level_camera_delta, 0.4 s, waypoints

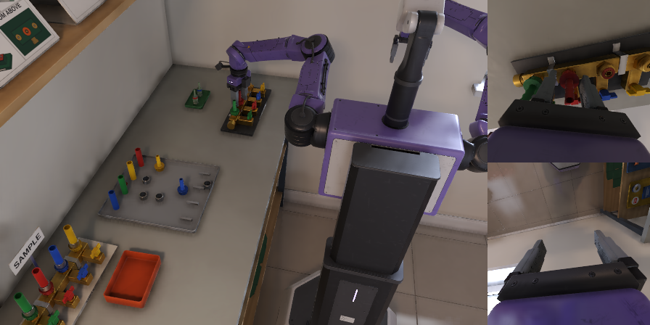R 582 755 1350, 0 100 0, -97 0 26, 94. L -23 971 1422, 0 100 0, 61 0 79, 46. Base. Camera 1046, 0 68 73, 100 1 0

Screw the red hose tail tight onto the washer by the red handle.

R500500500 L500501500500443500500 B500500500
